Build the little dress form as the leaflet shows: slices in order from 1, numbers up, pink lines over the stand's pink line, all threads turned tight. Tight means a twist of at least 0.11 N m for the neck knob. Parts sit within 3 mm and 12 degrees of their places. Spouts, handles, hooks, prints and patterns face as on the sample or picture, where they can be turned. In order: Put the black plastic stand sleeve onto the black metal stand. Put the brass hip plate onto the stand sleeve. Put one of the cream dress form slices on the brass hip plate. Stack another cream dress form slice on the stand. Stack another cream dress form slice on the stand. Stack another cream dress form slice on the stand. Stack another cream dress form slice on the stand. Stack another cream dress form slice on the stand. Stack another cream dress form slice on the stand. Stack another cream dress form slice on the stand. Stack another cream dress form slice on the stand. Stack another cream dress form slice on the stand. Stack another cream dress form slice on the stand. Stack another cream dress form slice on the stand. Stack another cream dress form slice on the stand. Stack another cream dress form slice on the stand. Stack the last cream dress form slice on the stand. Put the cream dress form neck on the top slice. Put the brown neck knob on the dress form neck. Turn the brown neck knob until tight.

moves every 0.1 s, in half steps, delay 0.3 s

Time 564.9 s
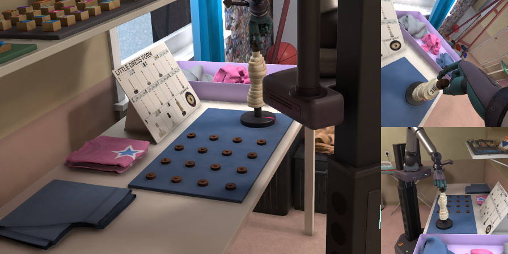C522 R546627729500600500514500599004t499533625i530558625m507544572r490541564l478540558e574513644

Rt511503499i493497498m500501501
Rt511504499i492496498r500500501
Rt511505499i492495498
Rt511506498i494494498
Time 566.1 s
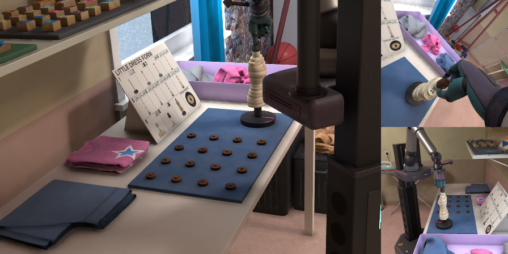C522 R546627729500600500514500599021t516521625i515569625m507545573r490541565l478540558e574513644

Rt493509500i507492500
Rt501509500i499492499
Rt506509500i495491498
Rt508506500i495493498
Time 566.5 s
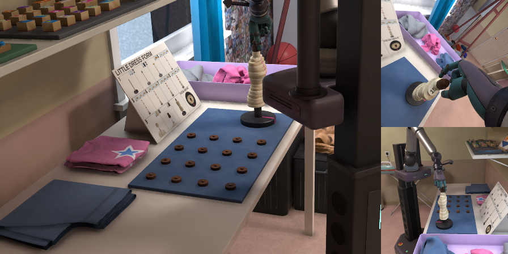C522 R546627729500600500514500599012t497527625i532564626m507545573r490541565l478540558e574513644

Rt507504500
Rt508503500i496496499
Rt508503499i494497498
Rt510503499i493497498
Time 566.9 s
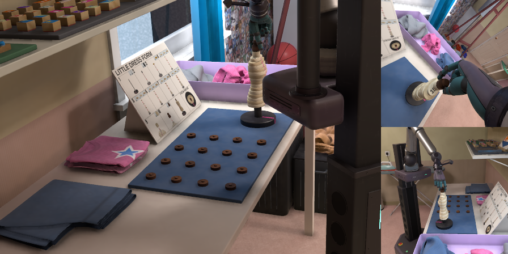C522 R546627729500600500515500599005t500532625i530559625m507545573r490541565l478540558e574513644

Rt511503499i492497498
Rt512504499i492496498
Rt512506498i493495498
Rt510507498i495494498
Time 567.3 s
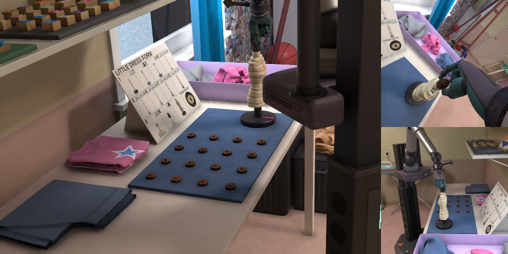C522 R546627729500600500514500599011t504528625i525562625m507545573r490541565l478540558e574513644

Rt506500500i497501500
Rt503498500i498503500
Rt502496500i499505500
Rt499496500i501503500
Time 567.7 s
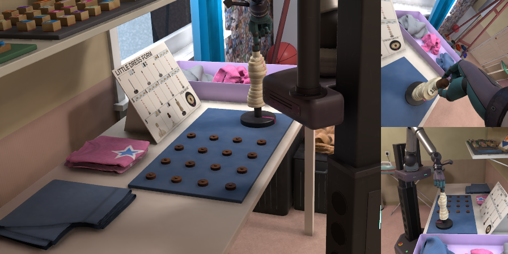C522 R546627729500600500514500599015t514525625i516565625m507545573r490541565l478540558e574513644

Rt491499500i508501500
Rt484504500i514496500
Rt483508500i516492500
Rt489509500i510492500
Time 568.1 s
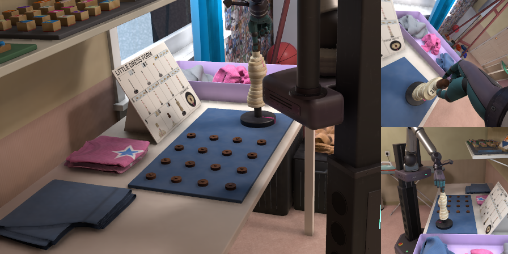C522 R546627729500600500514500599022t515521625i516570625m507545573r490541565l478540558e574513644

Rt498509499i502492499
Rt505509499i496492498
Rt507508500i494492498
Rt507504500i496495499
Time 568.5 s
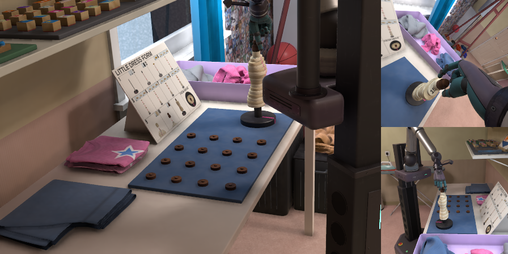C522 R546627729500600500514500599010t497528625i533562626m507545573r490541565l478540558e574513644

Rt507503500i496496499
Rt508503500i495496498
Rt510503499i494497498
Rt511503499i493497498
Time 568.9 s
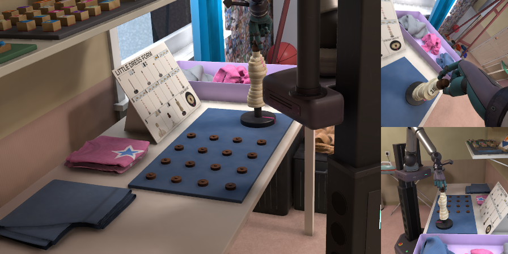C522 R546627729500600500514500599005t500532625i530559625m507545573r490541565l478540558e574513644

Rt511504499i492496498
Rt511505499i492495498
R501498497t510507498i494494498
Rt509508498
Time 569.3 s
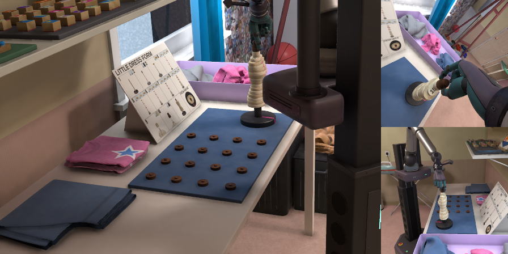C522 R546627729500600500514500599012t506527625i524563625m507545573r490541565l478540558e574513644

Rt504499500i498502500
Rt503496500i499505500
Rt500495500
Rt495497500i505503500
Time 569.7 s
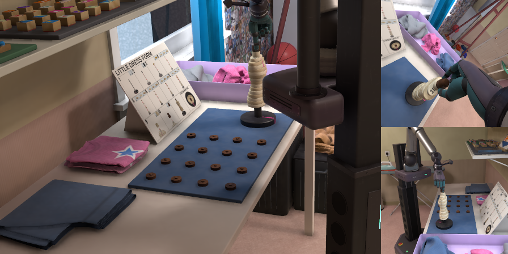C522 R546627729500600500514500599015t515525625i515565625m507545573r490541565l478540558e574513644

Rt486501500i512499500
Rt482507500i516494500
Rt485509499i513492500
Rt494509499i505492499
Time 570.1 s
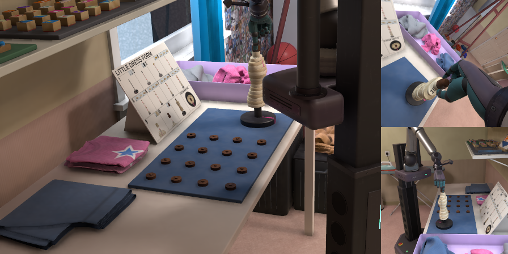C522 R546627729500600500514500599022t513521625i518570625m507545573r490541565l478540558e574513644

Rt503509500i498491499
Rt507509500i495491498
Rt508505500
Ri496495499
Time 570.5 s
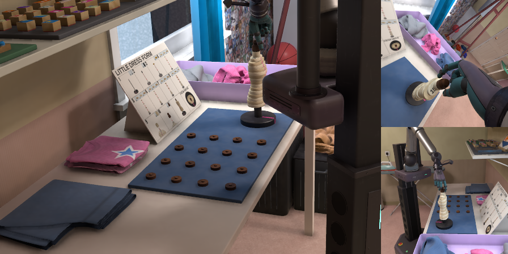C522 R546627729500600500514500599008t497530624i532561625m507545573r490541565l478540558e574513644

Rt508503500i495496499
Rt509502499i493497498
Rt510502499i492497498
Rt511503499i492497498
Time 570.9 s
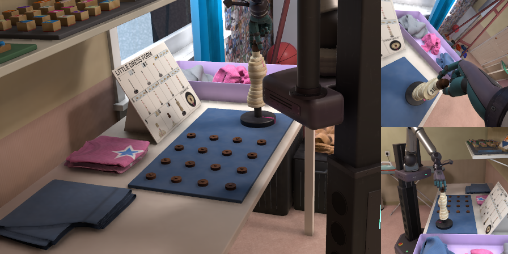C522 R546627729500600500514500599005t500532625i530559625m507545573r490541565l478540558e574513644

Rt512505499i493495498
Rt511506499i493494498
Rt510507498
Rt505499500i497501500
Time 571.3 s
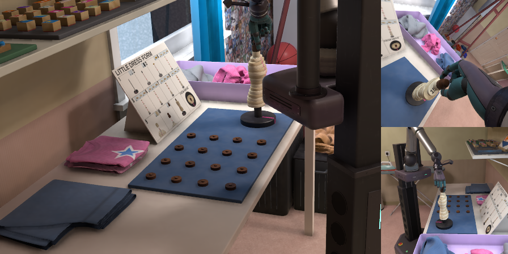C522 R546627729500600500514500599013t507526625i522564626m507545573r490541565l478540558e574513644

Rt503497500i499503500
Rt501496500i499505500
Rt497497500i502503500
Rt489499500i509500500
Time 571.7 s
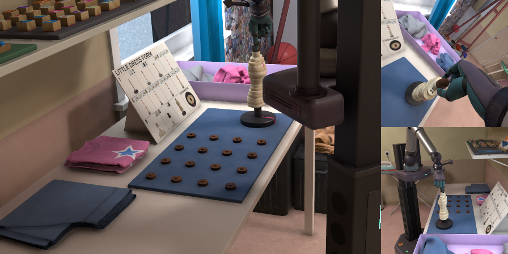C522 R546627729500600500514500599017t516524625i515566626m507545573r490541565l478540558e574513644

Rt484504500i516495500
Rt484508500i516492500
Rt491509499i509492499
Rt499509500i500492499
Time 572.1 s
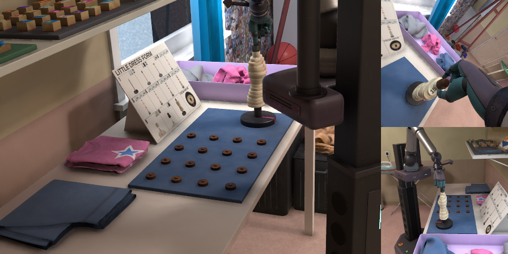C522 R546627729500600500514500599021t509521625i521569626m507545573r490541565l478540558e574513644

Rt505509500i495492499
Rt507508499i494492498
Rt507504500i496495499
Rt508503500i496496498
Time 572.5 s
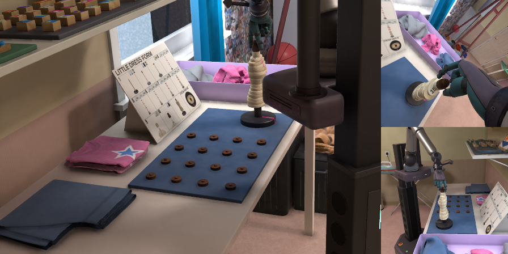C522 R546627729500600500514500599006t498531625i532559625m507545573r490541565l478540558e574513644

Rt509503500i495497498
Rt509503499i493497498
Rt510503499i492497498
Rt511504499i492496498
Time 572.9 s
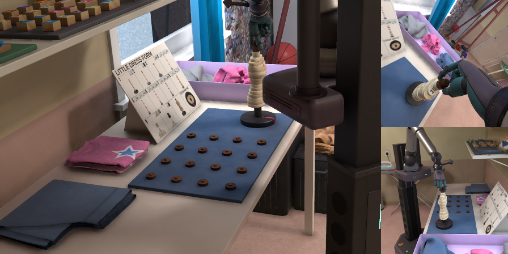C522 R546627729500600500514500599006t501531625i529560625m507545573r490541565l478540558e574513644

Rt511505498i493495498
Rt510507498i495494498
Rt508508498
Rt504498500i498502500
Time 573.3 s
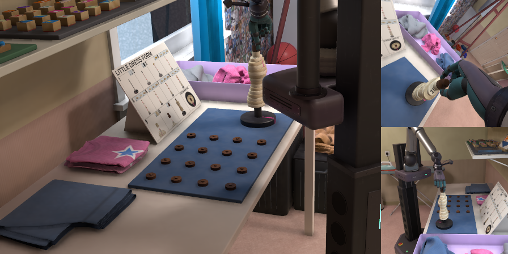C522 R546627729500600500514500599014t509526625i520565625m507545573r490541565l478540558e574513644

Rt502495500i499505500
Rt500495500
R502500499t492498500i506502500
Rt485503500i513498500
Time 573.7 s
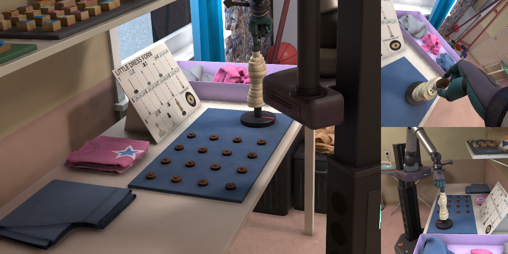C522 R546627729500600500514500599017t516524625i515567625m507545573r490541565l478540558e574513644

Rt482508500i516493500
Rt488509500i512492500
Rt496509499i504492499
Rt504509500i497491499
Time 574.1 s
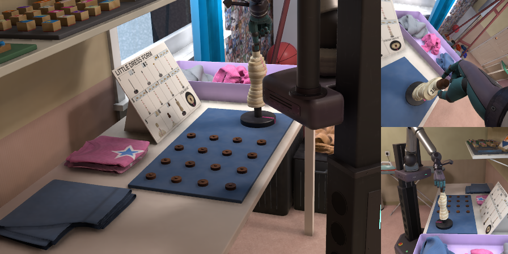C522 R546627729500600500514500599019t505522625i525568625m507545573r490541565l478540558e574513644

Rt507509499i494491498
Rt507505500i495494499
Rt507503500i496496499
Rt508503500i495496498
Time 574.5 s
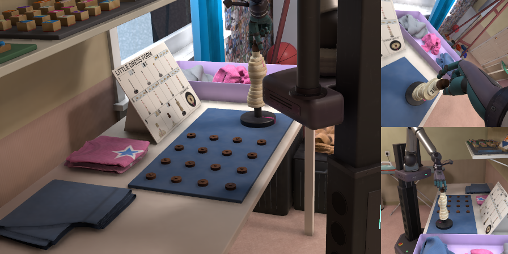C522 R546627729500600500514500599005t499532625i531558625m507545573r490541565l478540558e574513644

Rt510503500i494497498
Rt511503499i493497498
Rt512504499i493497498
Rt512505498i493495498
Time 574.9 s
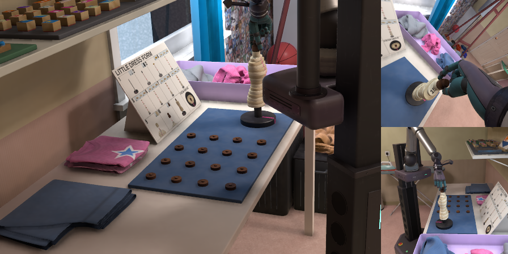C522 R546627729500600500514500599007t501530625i528560625m507545573r490541565l478540558e574513644

R501498497t510506498i493494498
Rt509507498
Rt504499500i497501500
Rt503496500i499504500
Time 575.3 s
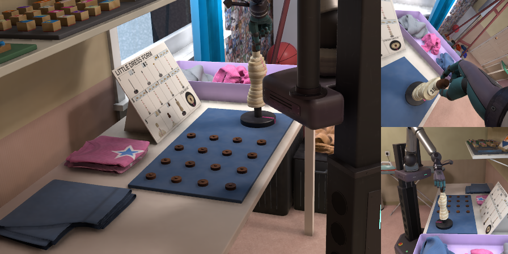C522 R546627729500600500514500599014t511525625i519565625m507545573r490541565l478540558e574513644

Rt501496500i499505500
Rt496497500i504503500
Rt488501500i511500500
Rt483505500i516495500
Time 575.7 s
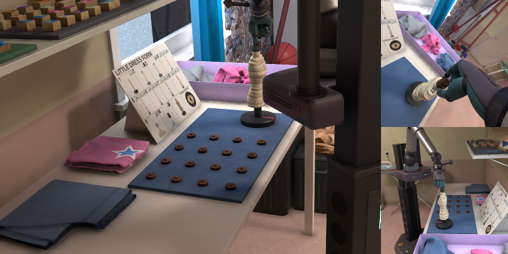C522 R546627729500600500514500599019t517523625i515568625m507545573r490541565l478540558e573513644

Rt484508500i514492500
Rt492509500i507492500
Rt501509500i499491499
Rt507510500i495491498
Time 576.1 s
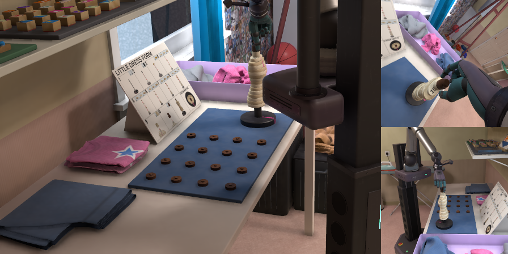C522 R546627729500600500514500599017t502524625i529567626m507545573r490541565l478540558e574513644

Rt508506500i495493498
hold
Rt507503499i495496498
Rt509503499i494497498
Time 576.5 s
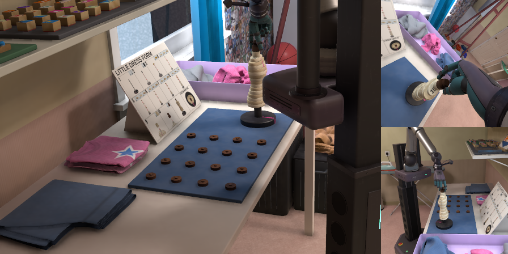C522 R546627729500600500515500599004t499532625i531558625m507545573r490541565l478540558e574513644

Rt510502499i493497498
Rt511503499i492497498
Rt511504499i492496498
Rt511506499i493495498
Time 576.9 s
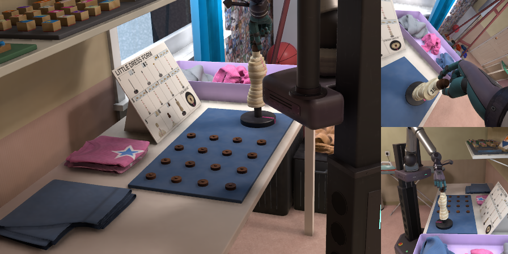C522 R546627729500600500514500599008t503530625i527561625m507545573r490541565l478540558e573513644

Rt509507498i495494498
Rt506500500i497501500
Rt503497500i498503500
Rt502495500i499505500
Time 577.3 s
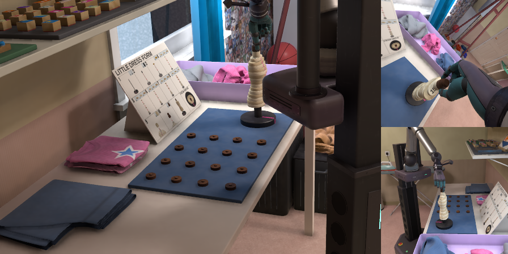C522 R546627729500600500514500599015t512525625i517565625m507545573r490541565l478540558e574513644

Rt499496500i501503500
Rt491499500i508501500
Rt484504500i514496500
Rt483508500i516492500
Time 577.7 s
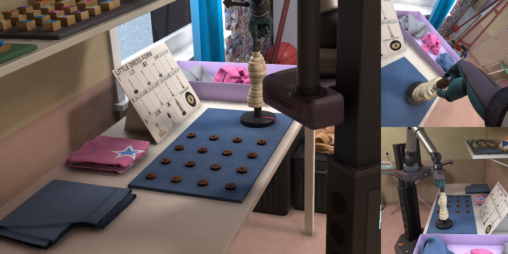C522 R546627729500600500514500599021t517521625i515569625m507545573r490541565l478540558e574513644

Rt489509500i510492500
Rt498509499i502492499
Rt505510499i496492498
Rt507509499i494492498
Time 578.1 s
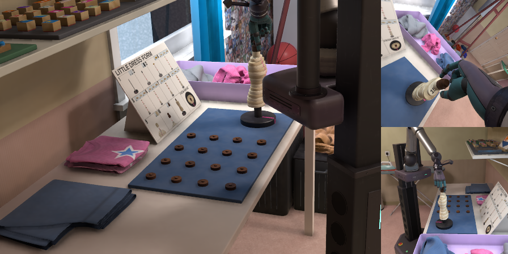C522 R546627729500600500514500599014t499525625i532564626m507545573r490541565l478540558e574513644

Rt507504500i496495499
Rt507503500i496495499
Rt508502500i495496498
Rt509502500i493497498
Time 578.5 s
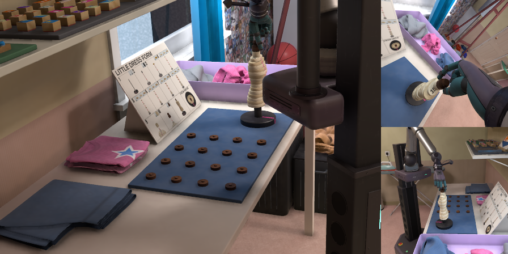C522 R546627729500600500514500599004t499533624i530559625m507545573r490541565l478540558e574513644

Rt511502499i492497498
Rt512503499i492497498
Rt513504499i493495498
Rt512506499i494494498
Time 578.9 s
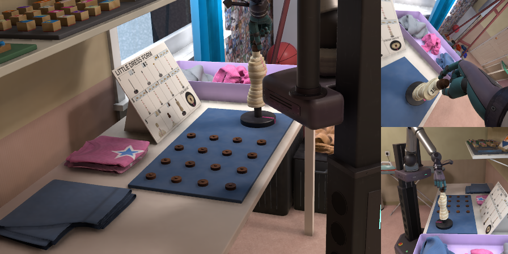C522 R546627729500600500514500599009t503529625i526562625m507545573r490541565l478540558e574513644

Rt511507499
Rt505506499i498495499
Rt504500499i499500499
Rt503496500i499504500
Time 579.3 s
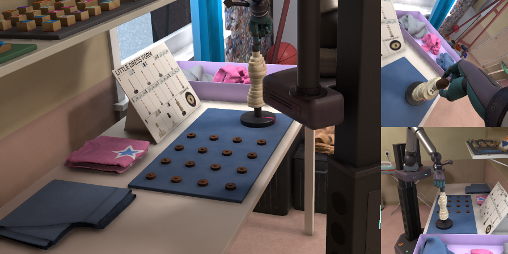C522 R546627729500600500514500599015t513525625i516565625m507545573r490541565l478540558e574513644

Rt502496500i499504500
Rt500497500
Rt499498500i500502500
Ri501501500
